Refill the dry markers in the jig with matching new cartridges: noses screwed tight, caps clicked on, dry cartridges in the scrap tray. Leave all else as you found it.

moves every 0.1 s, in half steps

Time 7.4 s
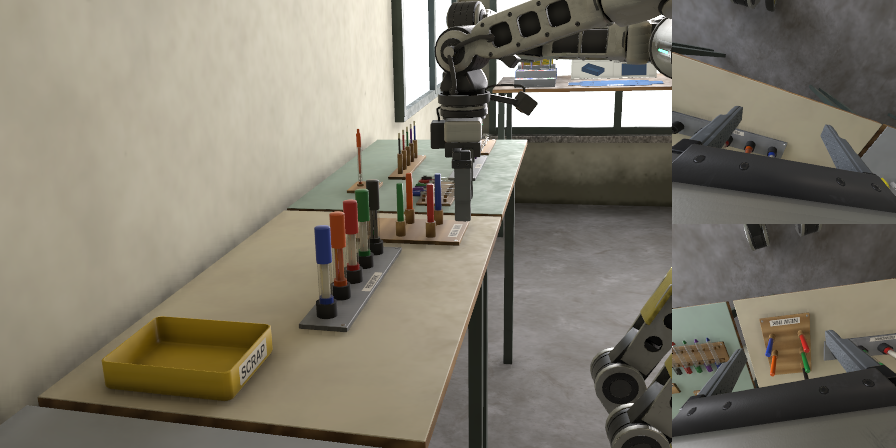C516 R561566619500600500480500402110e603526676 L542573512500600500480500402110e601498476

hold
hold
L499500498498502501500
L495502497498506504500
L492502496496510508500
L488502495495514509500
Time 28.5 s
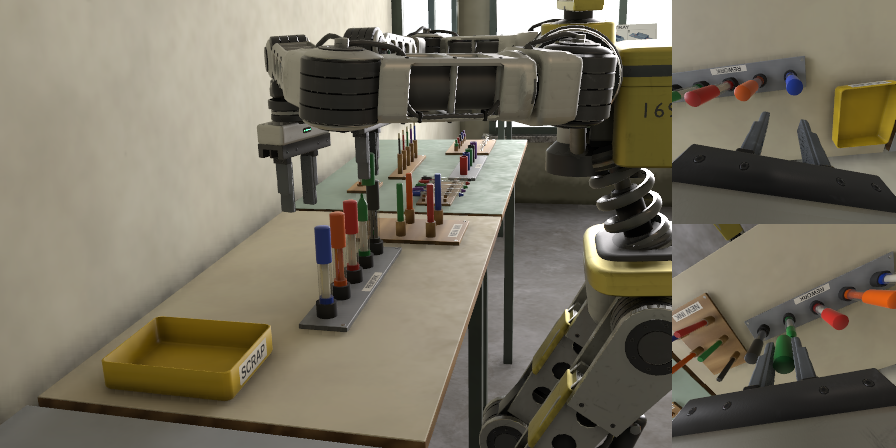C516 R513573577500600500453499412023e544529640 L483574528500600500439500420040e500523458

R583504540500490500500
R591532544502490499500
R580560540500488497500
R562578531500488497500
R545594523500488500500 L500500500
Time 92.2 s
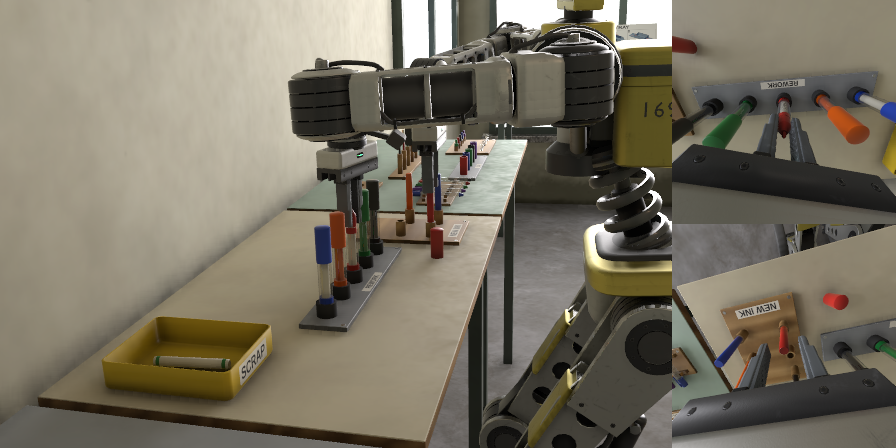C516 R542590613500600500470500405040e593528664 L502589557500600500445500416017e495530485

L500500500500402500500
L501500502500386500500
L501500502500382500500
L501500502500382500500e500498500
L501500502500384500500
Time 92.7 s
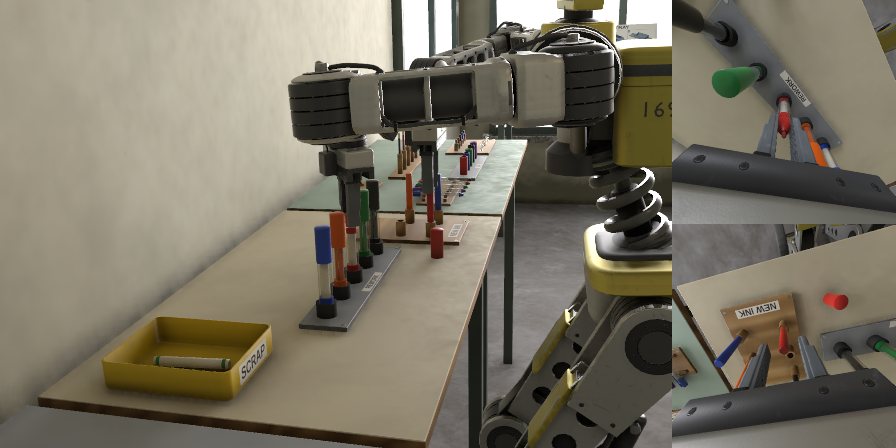C516 R542590613500600500470500405040e593528664 L502589556500600500544500410017e495531485

L501500502500384500500
L501500502500382500500
L501500502500382500500
L501500502500382500500
L500500503500384500500
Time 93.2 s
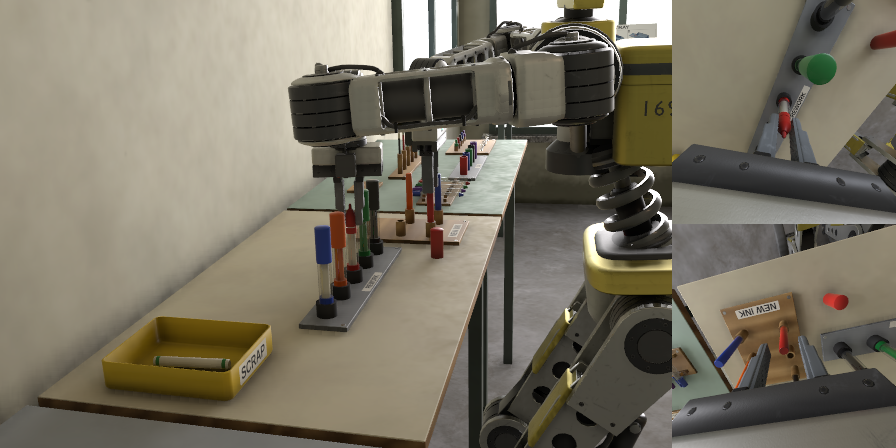C516 R542590613500600500470500405040e593528664 L502589556500600500600500499017e495532485

L500500503500384500500e500498503
L500500503500382500500
L500500503500382500500
L500500503500382500500
L500500503500382500500
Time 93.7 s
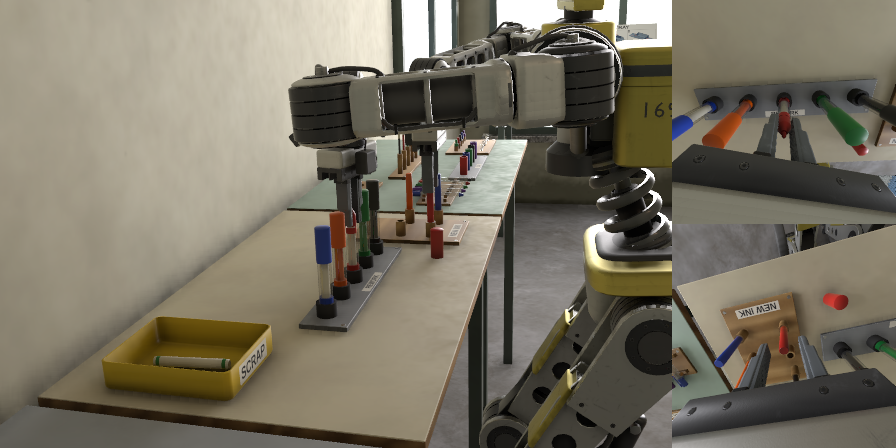C516 R542590613500600500470500405040e593528664 L502589557500600499555500583017e495532485

L500500503500384500500
L500500503501384502500
L498500501501382502500
L498500501500392500500
L498500501500428500500
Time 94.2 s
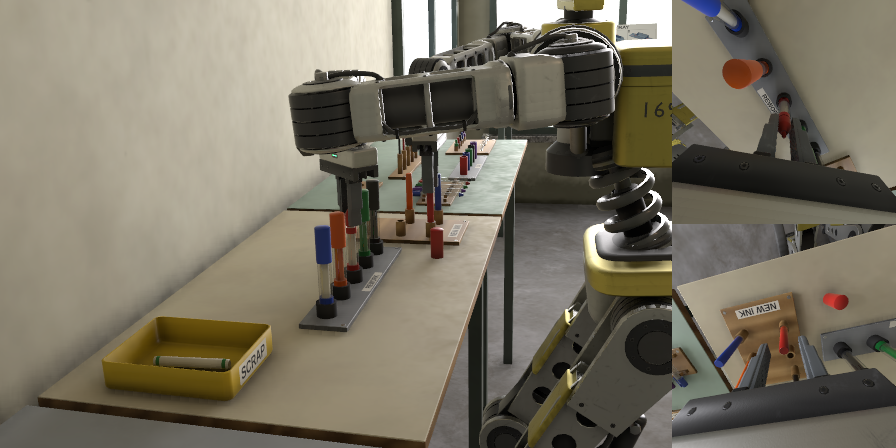C516 R542590613500600500470500405040e593528664 L502589557500600500444500583017e495534485

L500500503500466500500
hold
hold
R500500500500500500460 L498500501502502499510
L498500501502508499500
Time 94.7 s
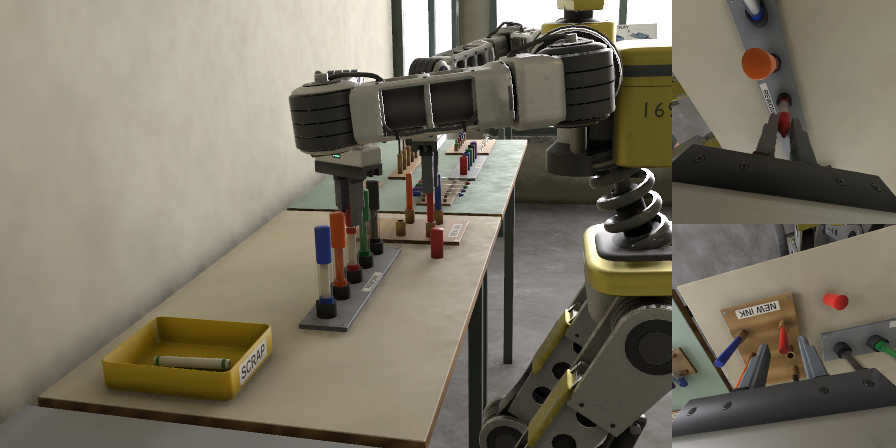C516 R542590613500600500470500405028e593528664 L502589557500600500432500573027e495534485

L500502500500520500500
L500500500500558500500
L500500500501596502500
L500500500501614502500
R500498500 L500500500500618500500
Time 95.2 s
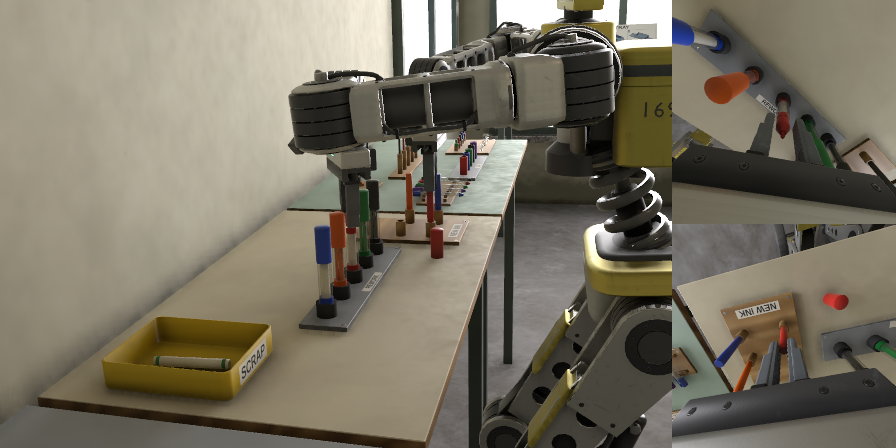C516 R542590613500600500470500405012e593528664 L502589557500600500489500599027e495534485

R500482500 L500500500500618500500e500490503
R500462500 L500500500500616500500
R500448500 L502500499500616500500
R497440497 L500500500500618500500
R491432489 L500500500500618500500
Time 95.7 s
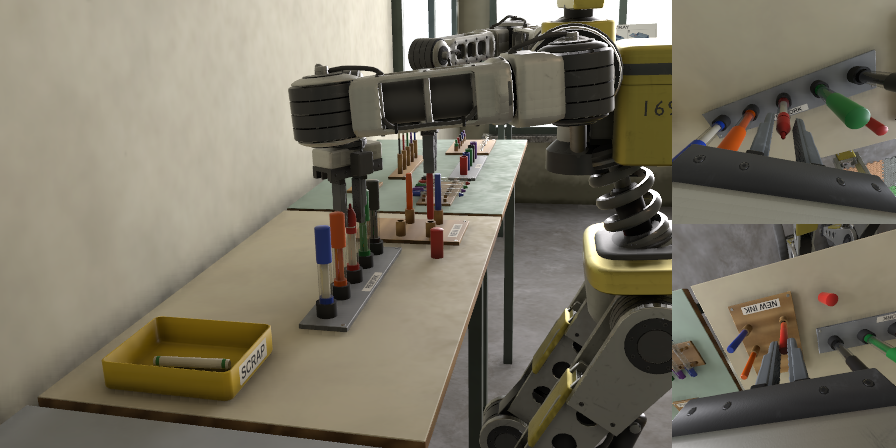C516 R542580613499600500470500405012e593525664 L502589557500600500584500554027e495532485

R483428480 L500500500500618500500
R478430471 L500500500502618499500
R476434465 L500500500502616499500
R475438464 L502500499500616500500
R475444466 L502500499500618500500
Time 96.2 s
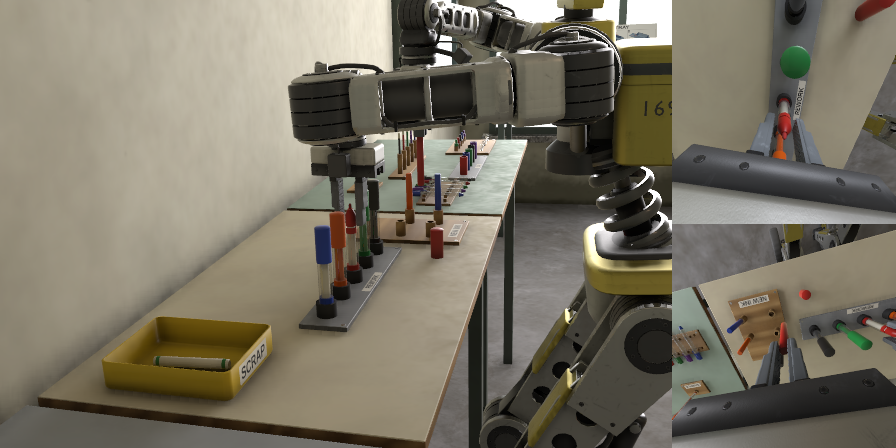C516 R537562606500600500470500405012e580518661 L502589557500600500591500459027e495531485

R478456471e461468481 L500500500500618500500
R485468479 L500500500500616500500
R494484489 L500500500500616500500
R497496497 L500498500500618500500
L498500501500618500500
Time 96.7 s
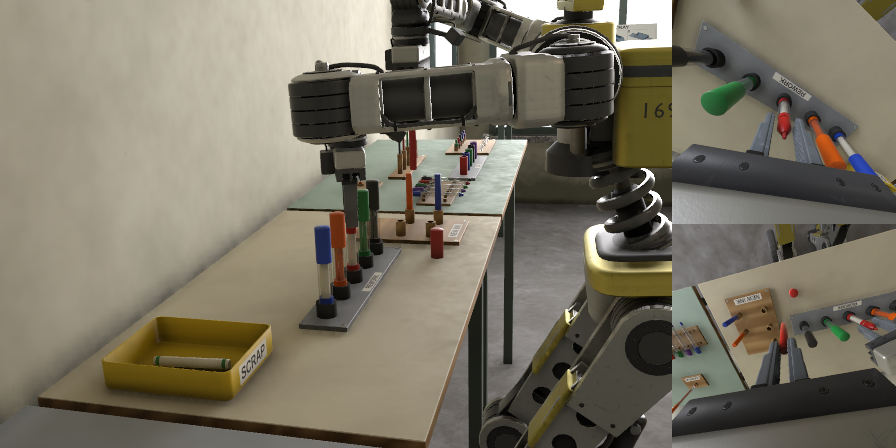C516 R533553600500600500470500405012e574513658 L502589557500600500493500400027e495531485

L500500500500610500500e500490503
L500500500500574500500
L500500500500536500473
L500500500500506500500
L500500500500484500500
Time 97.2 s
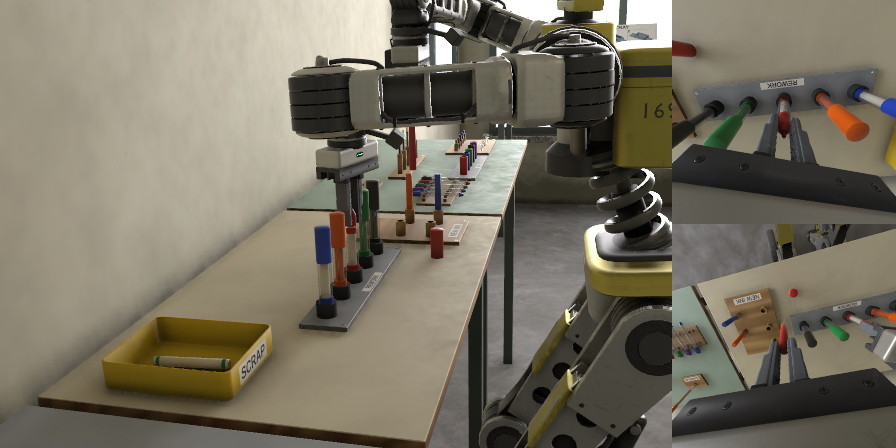C516 R533554600500600500470500405012e574513658 L502589557500600500440500420017e495529485

L501500502500446500500
L501500502500412500500
L501500502500396500500
L501500502500394500500
L501500502500394500500
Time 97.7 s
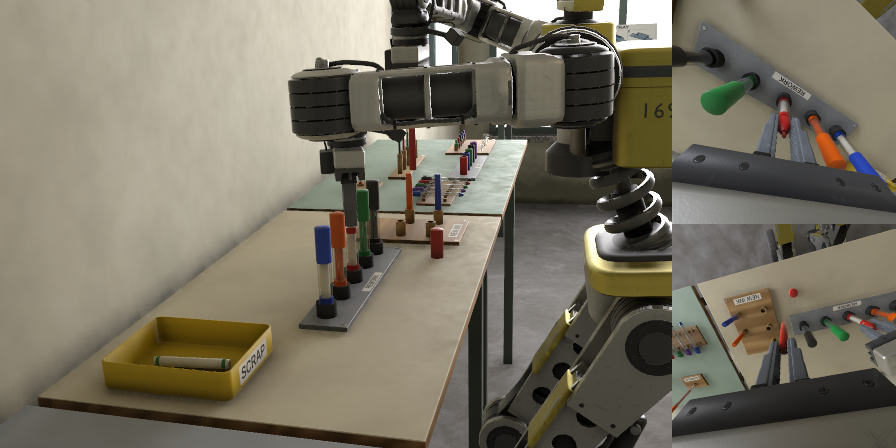C516 R533554600500600500470500405012e574513658 L502589557500600500513500401017e495530485

L501500502500394500500
L501500502500394500500
L501500502500392500500
L501500502500392500500
L500500503500394500500
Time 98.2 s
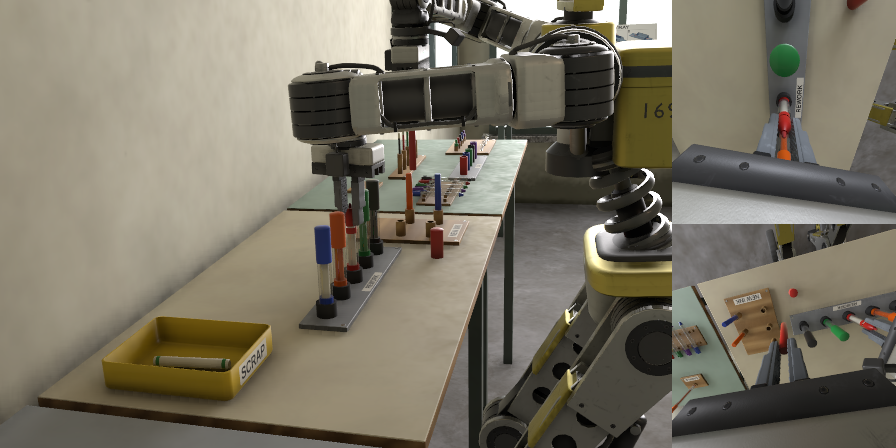C516 R533554600500600500470500405012e574513658 L502589556500600500591500459017e495531485

L500500503500394500500
L500500503500394500500
L500500503501394502500e500498500
L500500503501394502500
L500500503500392500500
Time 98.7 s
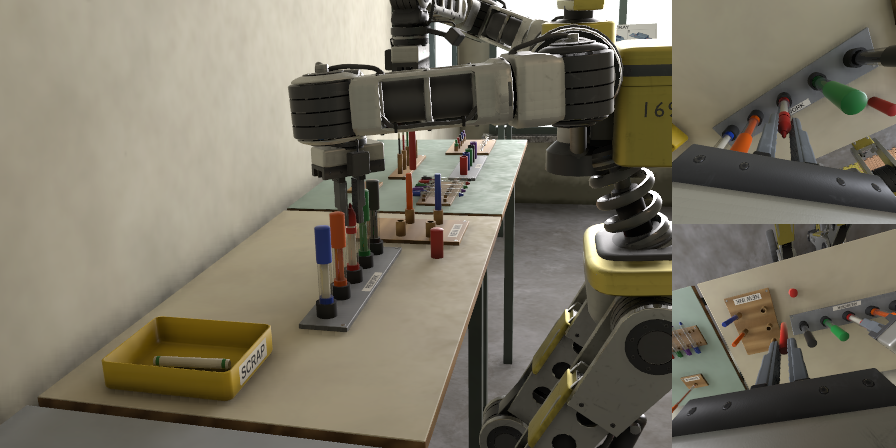C516 R533553600500600500470500405012e574513658 L502589556500600500589500546017e495531485

L500500503500392500500
L500500503500394500500
L498500501500394500500
L498500501500394500500
L498500501500394500500
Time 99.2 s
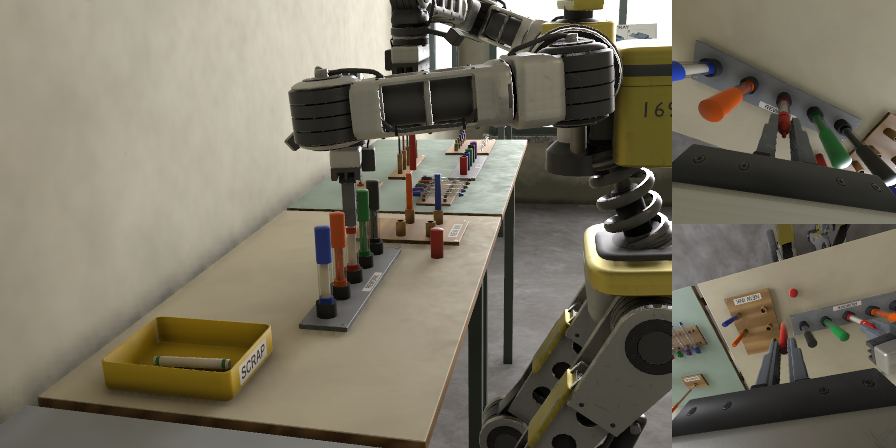C516 R533554600500600500470500405012e574513658 L502589557500600500499500600017e495533485

L500500500501392502500e500498500
L500500500501398502500
L500496500500432500500
L500492500499468498500
L500494500500488500500
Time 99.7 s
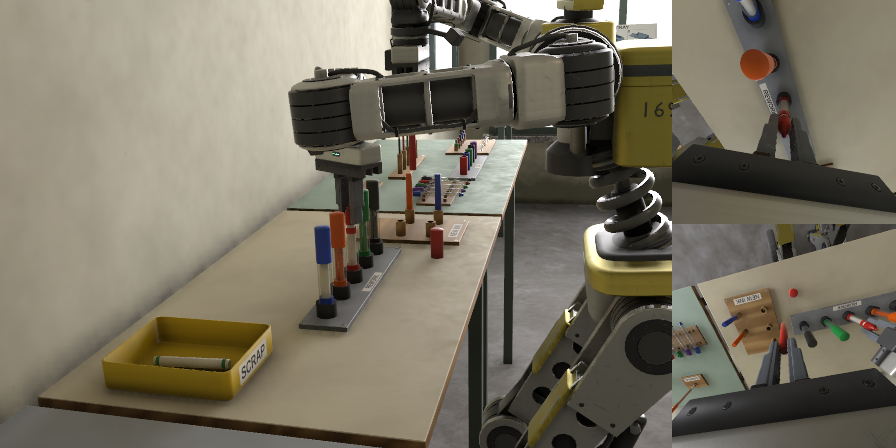C516 R533554600500600500470500405012e574513658 L502588557500600500433500574017e495533485

hold
hold
hold
L492470499500508500500
L479444497500516500500
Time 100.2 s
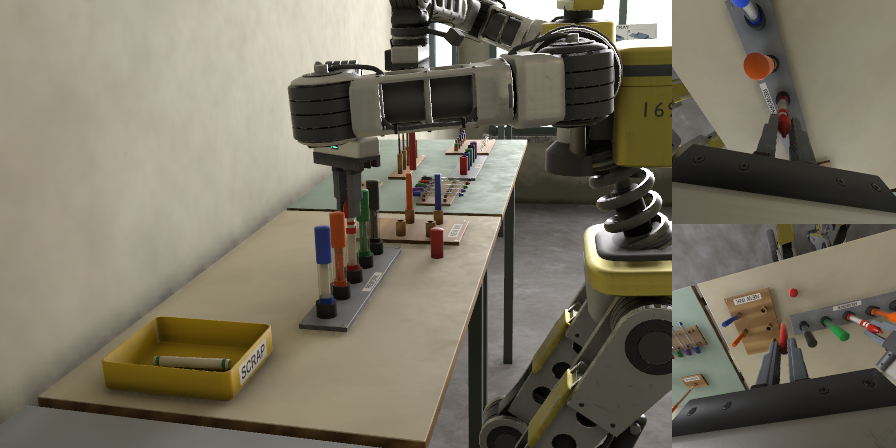C516 R533554600500600500470500405012e574513658 L501583557500600501435500576017e495531484

L447458492500520500500
L417490488499524498500
L406526487500526500500
L412558488501528502500
L429586489501528502500
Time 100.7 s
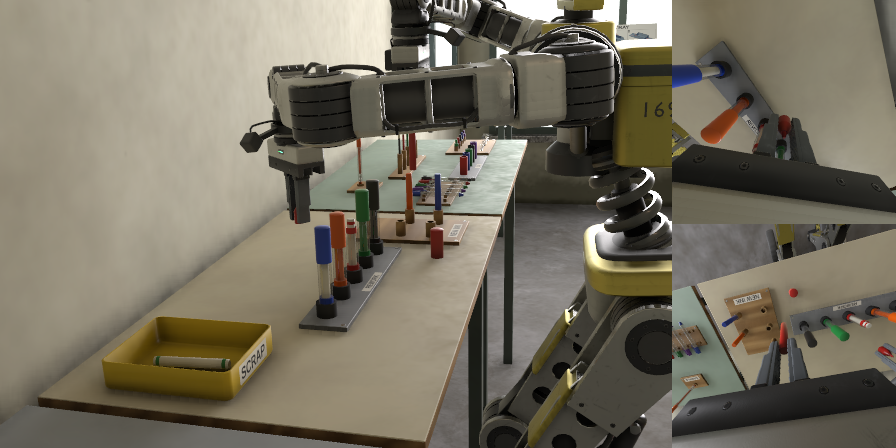C516 R533554600500600500470500405012e574513658 L479588553501600500454500589017e495531483

L450606493498528501500
L471614496500528503500
L486608499501526502500
L496580501501518502500
L498550501500510500500
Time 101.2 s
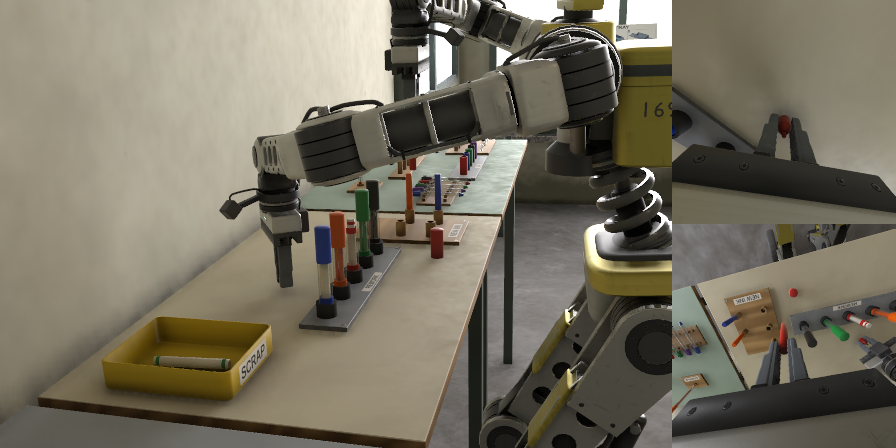C516 R533554600500600500470500405012e574513658 L473614553500600500474500597017e497544486

L500524500500504500500
hold
hold
L502502499500500500523
hold
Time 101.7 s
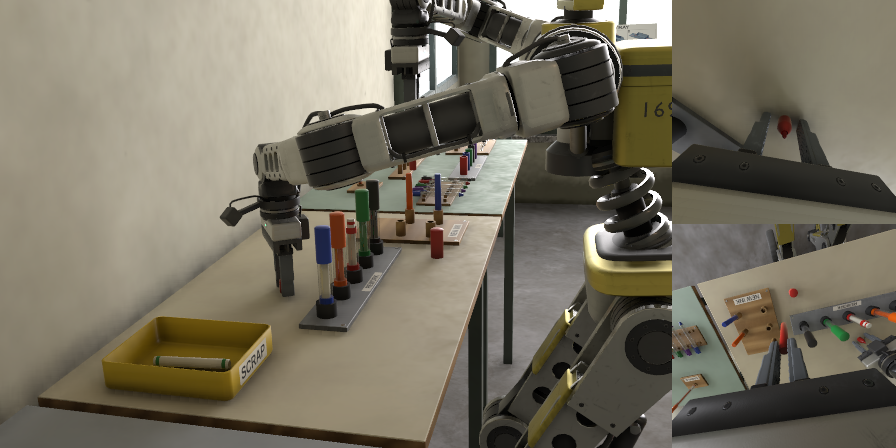C516 R533554600500600500470500405012e574513658 L473616552500600500475500597040e497545486

hold
hold
L501482502500502500494
L501448502500506500500
L507416502500512500500
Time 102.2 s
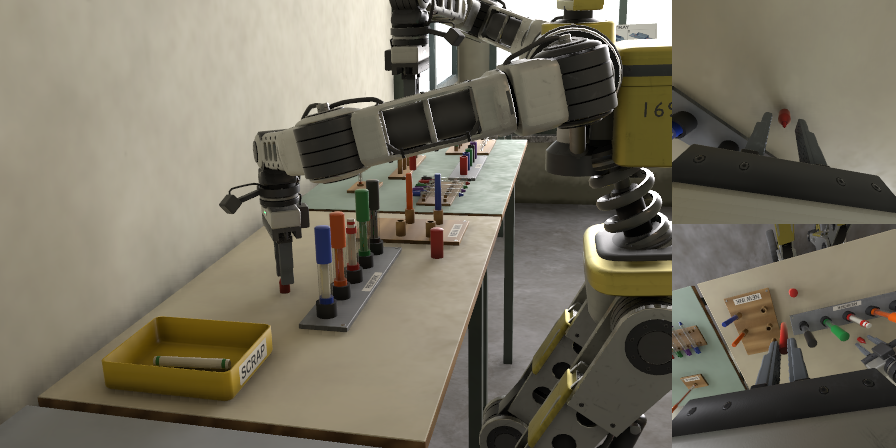C516 R533554600500600500470500405012e574513658 L474608553500600500478500598034e497543485

L515396503500514500500
L531394506500516500500
L549404506499516498500
L566426507499514498500
L583452512500514500500
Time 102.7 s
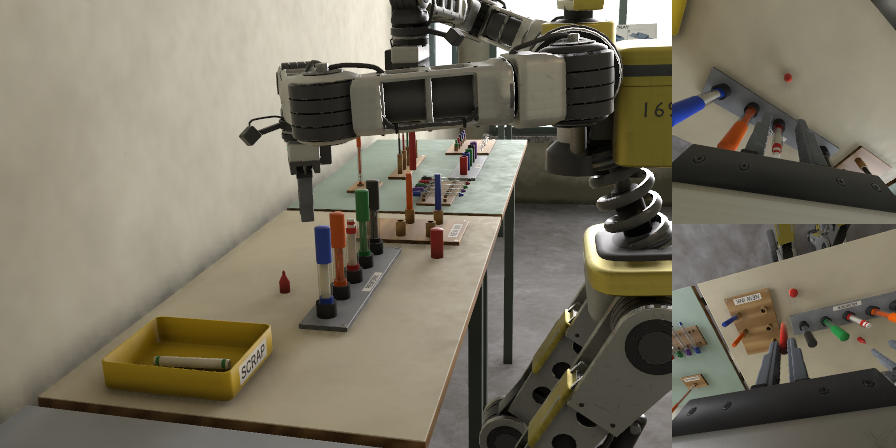C516 R533554600500600500470500405012e574513658 L487584554500600500493500600034e495531483

L590482514500514500500
L584510513499514498500e500500516
L559532508499510498500
L527540504502506499500
L507532502502504499500
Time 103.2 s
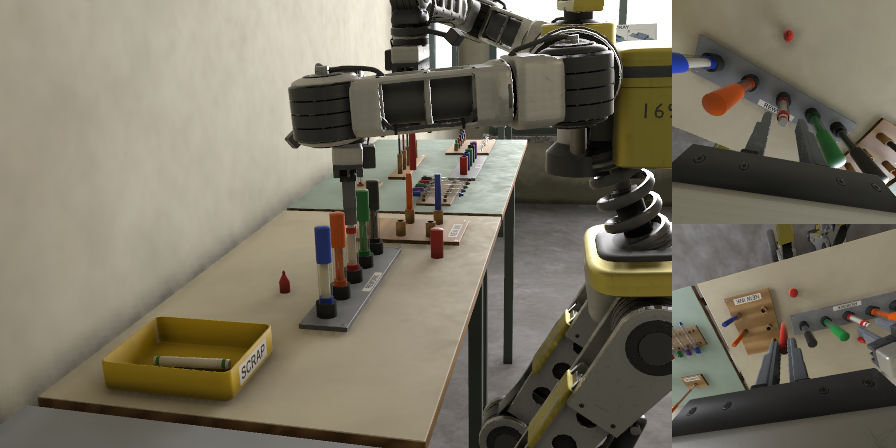C516 R533554600500600500470500405012e574513658 L502589557500600500502500600034e495532485

L500516500
hold
hold
L500500500500500500466
hold
hold
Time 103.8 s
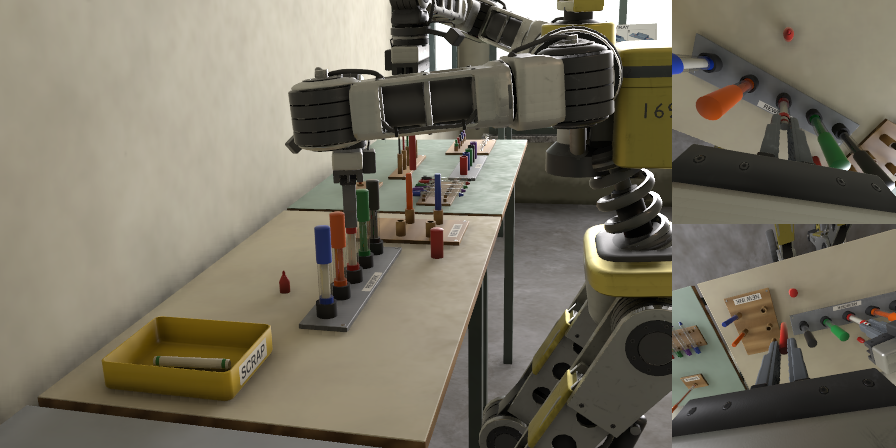C516 R533554600500600500470500405012e574513658 L502590557500600500503500600012e495533485

hold
L500494500
L500470500
L500442500500502500500
L500422500500504500500
L498410501500504500500
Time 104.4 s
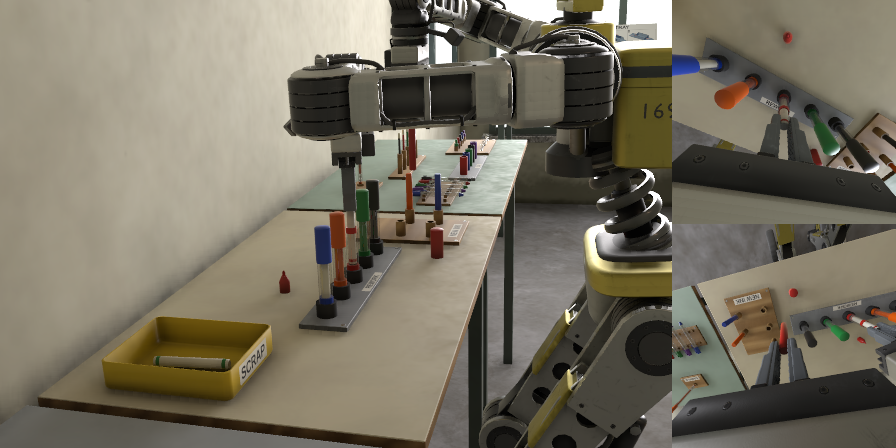C516 R533554600500600500470500405012e574513658 L502580557500600500504500600011e495528485

L498408501500504500500
R499500496 L499412498
R483500473 L489424481501504504500
R464498447 L473440458502504509500
R446500423 L452484430503504516500
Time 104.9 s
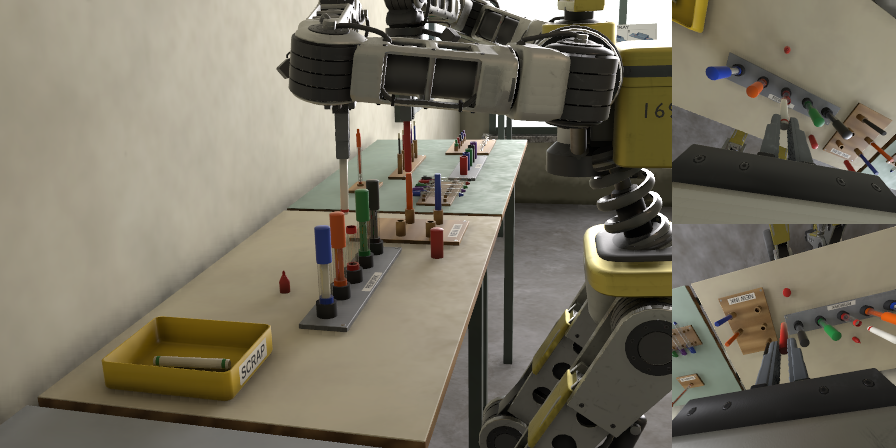C516 R530553597500600500470500405012e567511655 L500560554498600501508499600011e496518481

R436500410 L440518412504504523500
R433498404500500500500e409478422 L433534404504504530500
R433498404e418476414 L432538403505506535500
R433502404 L433538404507506536500
R436512408 L433538404505504537500
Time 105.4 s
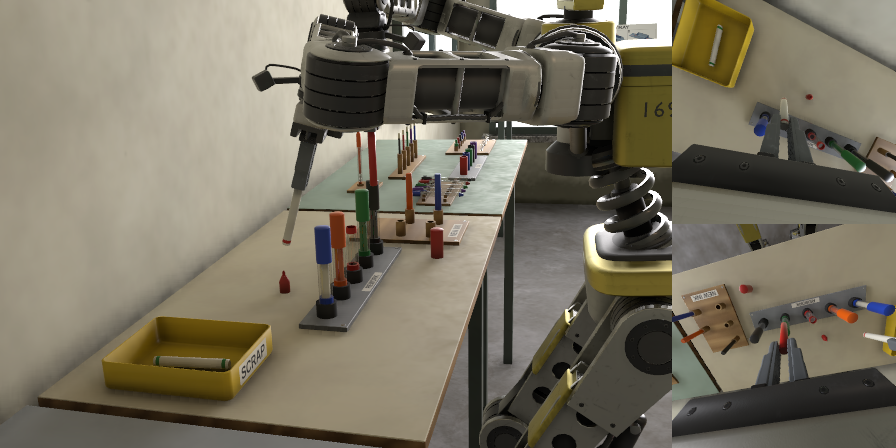C516 R511553569501600500470501405012e543506633 L481567527469595507513497599011e502523452

R447534424 L432536406504504539500
R461552447 L432534406504504539500
R477552472 L432534406505504537500
R492544491 L433534404504504536500
R500534500 L436534405504504533500
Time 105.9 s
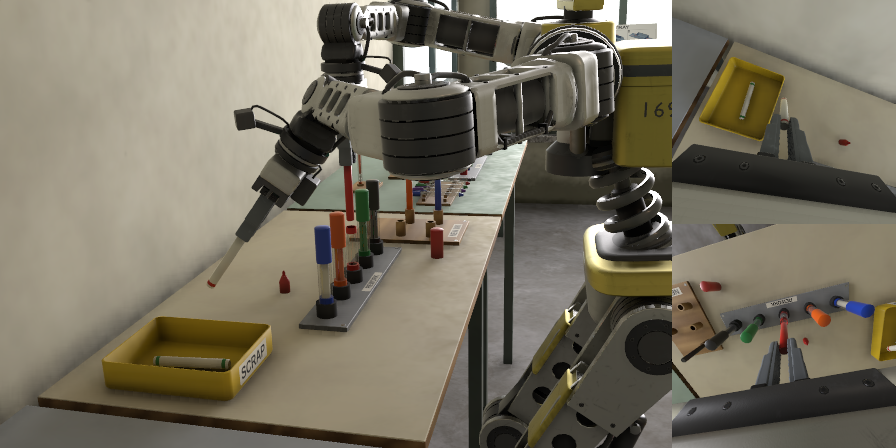C516 R502565556500600500470500405012e534512621 L463577501439578513518498598011e521531426

R501524502 L439532408503504529500
R498512501 L450526424501502520500
L465518446500502513500
L480510473501500507500
L492504491
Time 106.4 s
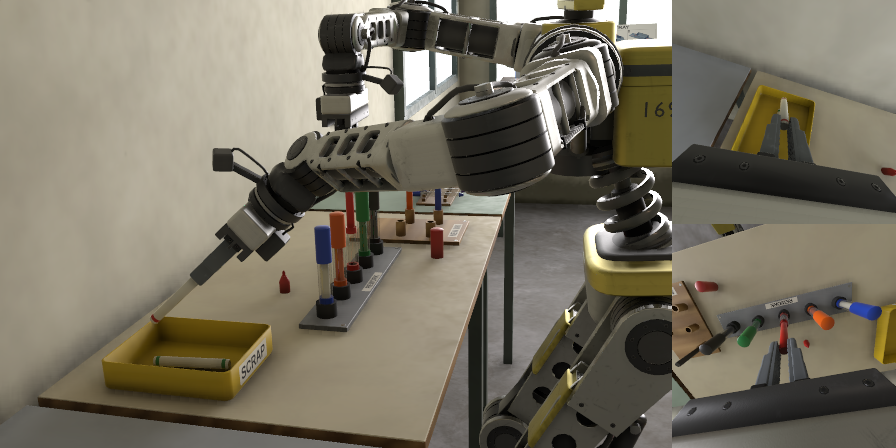C516 R502568556500600500470500405012e534513621 L451583483426566515521500598011e533532418

hold
hold
R501522502 L498520501
R501542502 L497540503e488506507
R501556502 L497552503e485506510
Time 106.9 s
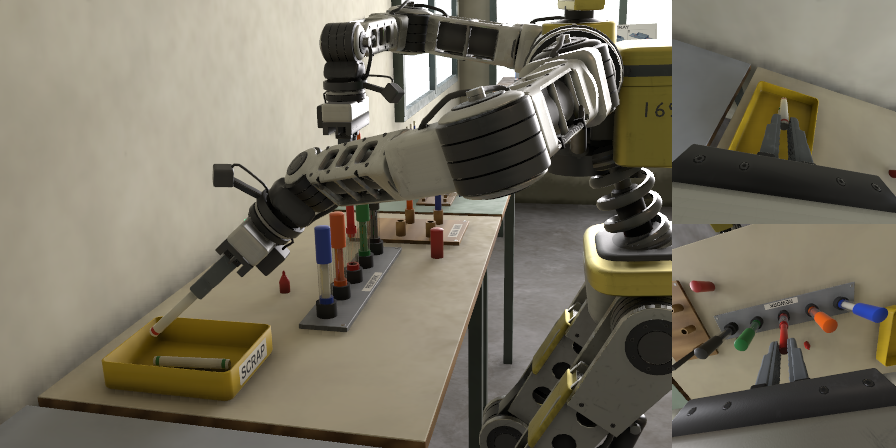C516 R502572556499600500470500405012e534515622 L451589483426566515520500598011e532533419

R500558503 L498550501
R501558502 L500544500
R501558502 L500532500
R501558502 L500516500
R501556502
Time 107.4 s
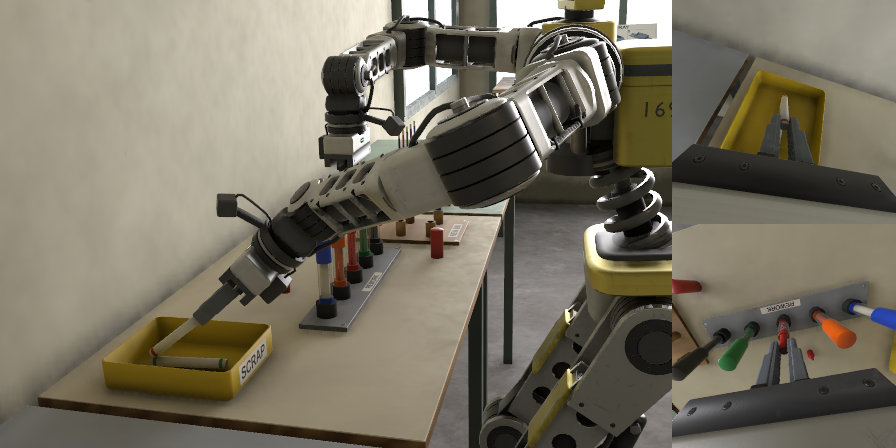C516 R502585556499600500470500405012e533522622 L451597484426565515520500598011e530535420

R501550502
R501542502
R501536502
R501528502
R500516503
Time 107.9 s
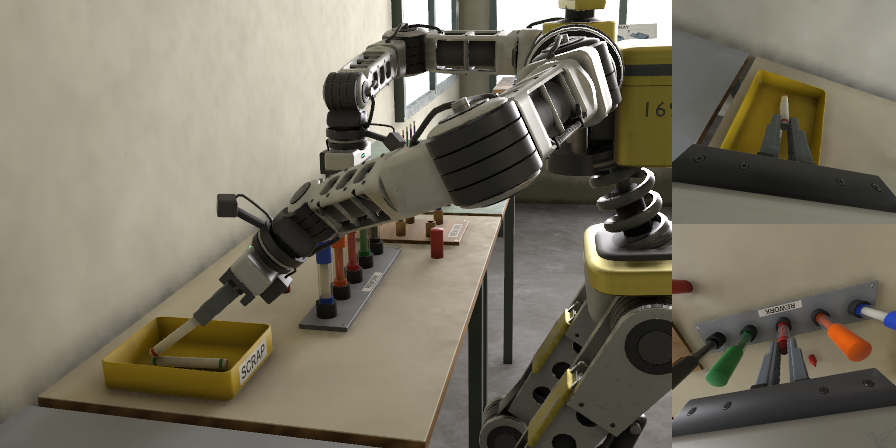C516 R502590556499600500470500405012e532525621 L451597483426565515520500598011e530535420

R501506502
R501502502
hold
hold
L502496499500500500500
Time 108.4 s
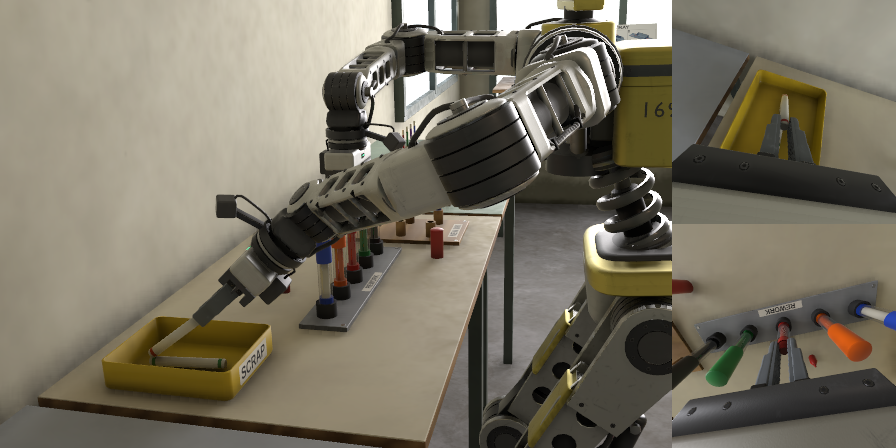C516 R502590556499600500470500405012e532525621 L451597483426566515520500598011e530535420

hold
hold
hold
R501502502500500497522 L497504503500500500523
hold
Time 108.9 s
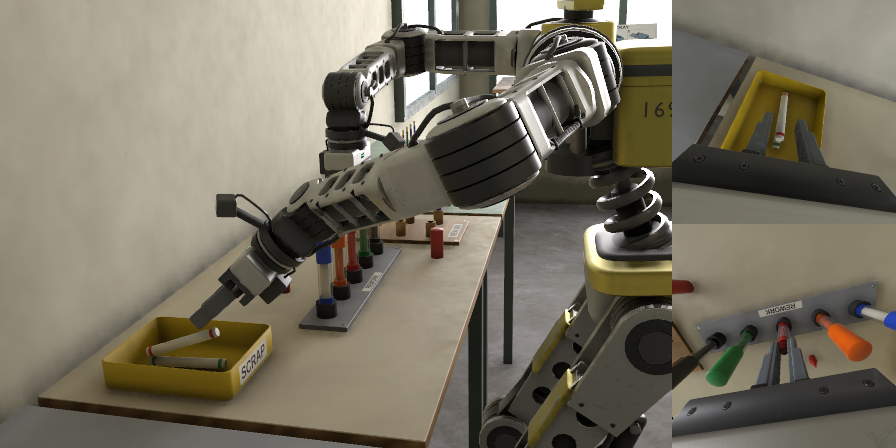C516 R502590556500600500470500405026e532525621 L451597484426566515520500598034e530535420

hold
R500500500
R500498500500500500514 L502500499500500500506
R500476500 L500482500502498499500
R503442503 L500458503506496498500
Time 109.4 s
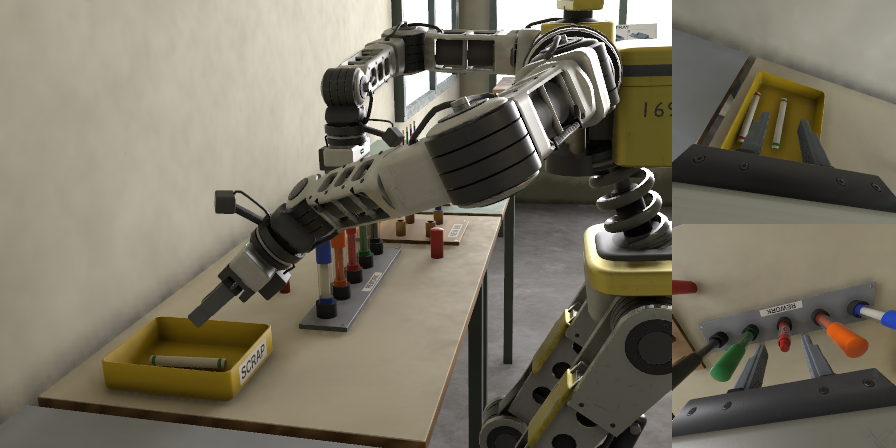C516 R502586557501600500470500405048e532524622 L451594484426566515519499598040e530535420

R517434514 L504448520508492494500
R537446529 L513456547507490486500
R558484548 L521480576505490478500
R577524561 L527506595506488469500
R588548568 L530522602505486462500e416506578
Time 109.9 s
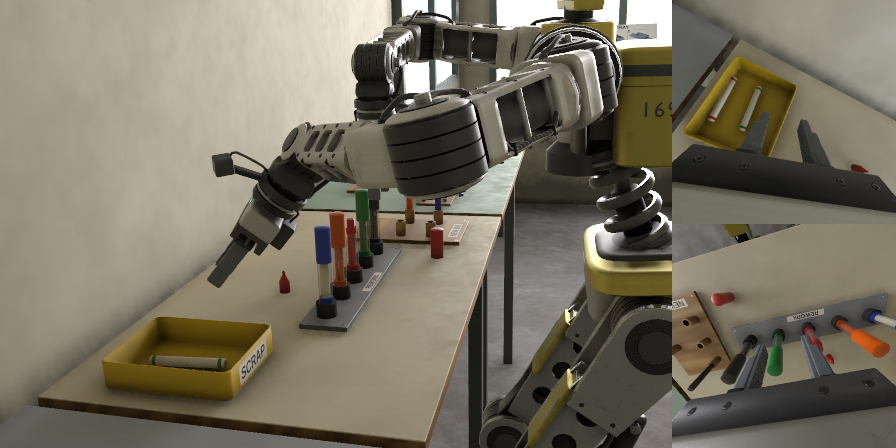C516 R517581568500600500470500405048e540520634 L456589501440579513508490599040e521534427

R588554568 L533526602501486457500e417502590
R586556569 L535528604500484456500e423504601
R588556568 L536528603500484456500
R574548558 L536526603497484456500
R557536544 L536526603497482456500
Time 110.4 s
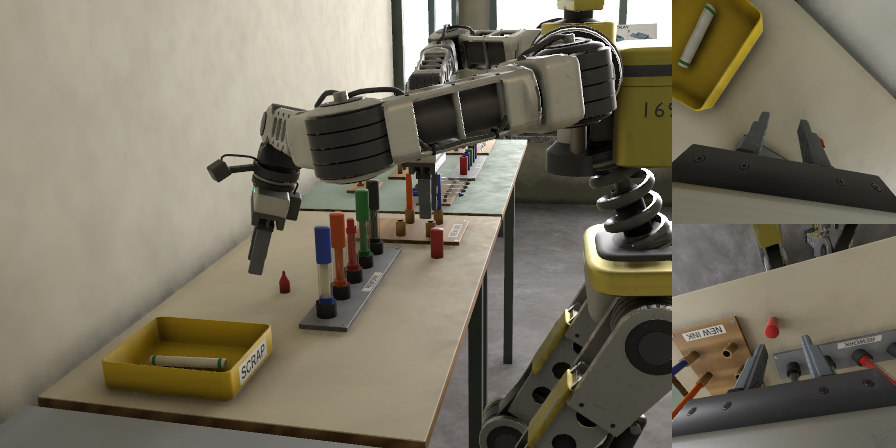C516 R539595585500600500470500405048e559527652 L465596530476597505488492599040e501536455

R535522526 L536524603496482461500
R513508510 L536524600496484467500
L528518586497488474500
L520514564497492484500
L512508537499496493500
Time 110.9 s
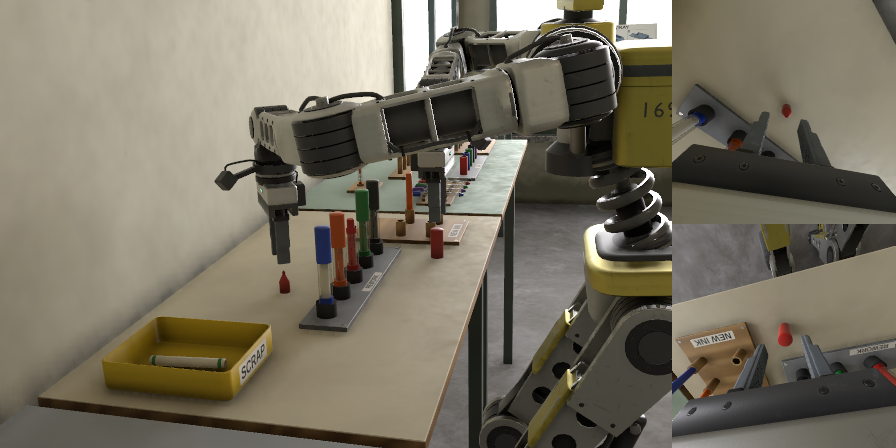C516 R542597588500600500470500405048e564529655 L473601551499600500476500597040e496541483

hold
L498500501
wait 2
L500500500
R500508500 L500510500
R498528501 L499542498
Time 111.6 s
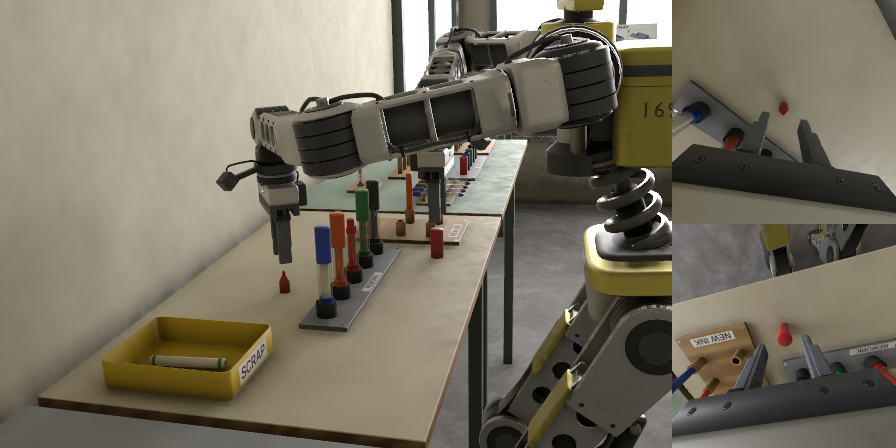C516 R542598588500600500470500405048e564529655 L473602553500600500475500597040e496541485

R497546500e492520494 L499568498
R499558498e490526491 L500566500
R500558500501500502500e493528495 L500546500
R501544502 L500522500
R500526500 L500506500500498500460
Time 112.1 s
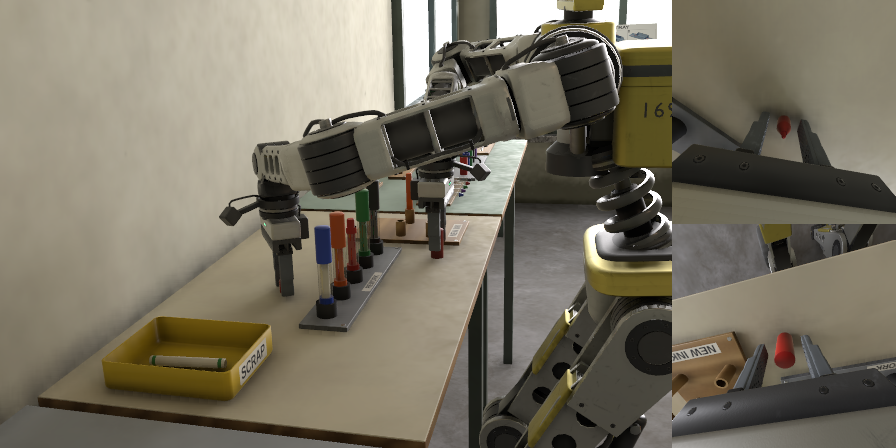C516 R542611588500600500470501405048e562536654 L473615553500600500475500597040e498548486

R500512500 L500500500
L500500500500500500500
hold
R500500500500500500460
R500500500500500500460
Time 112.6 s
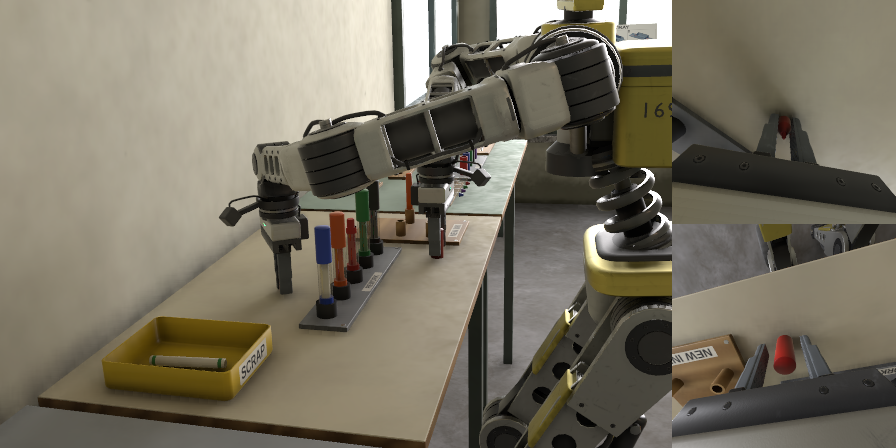C516 R542613588500600501470501405030e562537653 L473615553500600500475500597017e498548486

R500500500500500500470
hold
R500488500
R500456500
R501424502 L500490500500498500500
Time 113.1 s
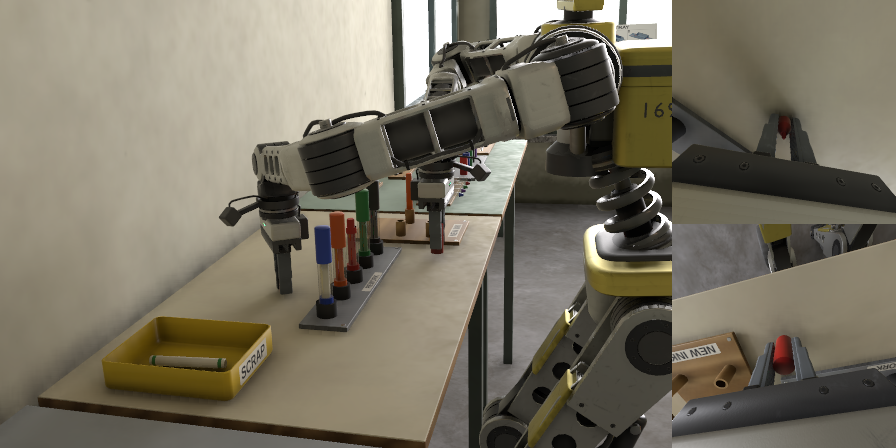C516 R542609588500600500470500405023e562535654 L473615553500600500475500597017e498548486

R503396503 L503462500500492500500
R505384503 L506430501500484500500
R508386504e518432506 L511404501500476500500
R507400505 L521394503500474500500
R505426503 L538396505500474500500
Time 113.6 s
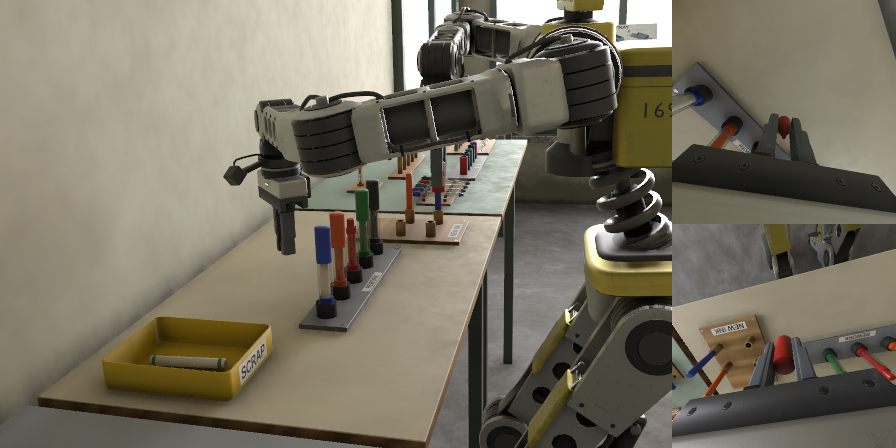C516 R543580589500600500470500405023e567519656 L476596553500600500459499591017e496539484

R504454502 L555410506499474498500
R500478500 L573430509499474498500e497466500
L584454513499476498500e498474504
L587482514499476498500
L577510511499478498500
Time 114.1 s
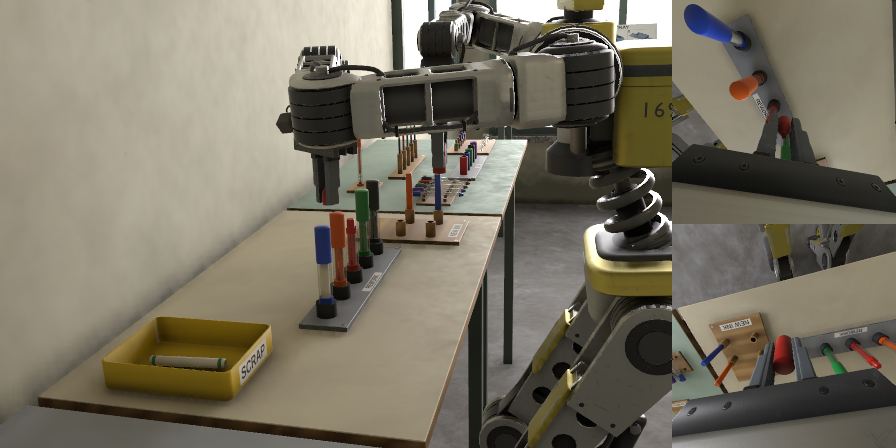C516 R544574589500600501470501405023e568516656 L496579556500600500439500579017e495532484

L548532507502484499500
R500500500 L518542503502488499500
L506536501
L500522500500498500500
L500510500
